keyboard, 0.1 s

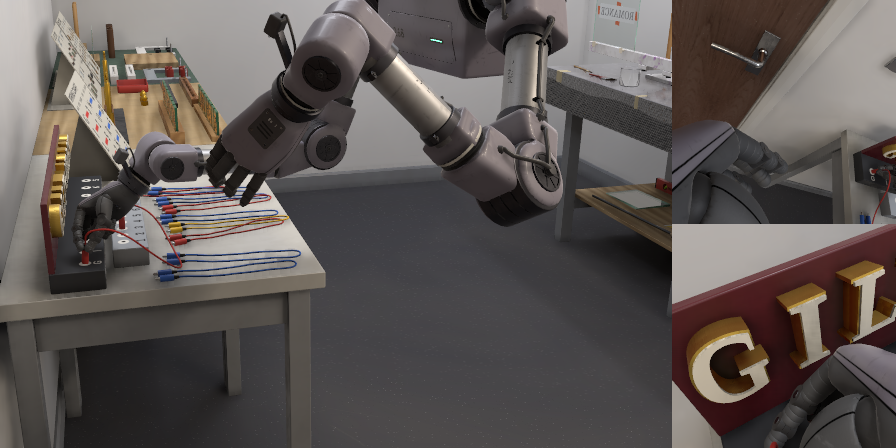R -467 576 1485, -15 72 -67, -88 21 43, 0, tips 15 37 124, 21 52 124, 5 45 62, -12 43 56, -28 40 51. L -111 279 1087, -9 46 88, 76 -55 36, 96, tips 15 12 123, 26 -105 124, 5 -106 125, -16 -106 122, -40 -102 103. Base. Camera 648, 0 34 94, 100 0 0

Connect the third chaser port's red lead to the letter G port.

R> a1 s1 index 1 1 1
